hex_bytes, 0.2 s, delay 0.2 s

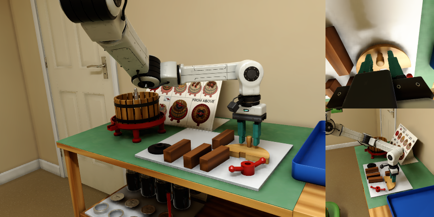R 262 337 859, 0 100 0, 78 0 -62, 38. Base. Camera 391, -2 24 97, 100 7 0

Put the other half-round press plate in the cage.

800800800800800800FFE800800800
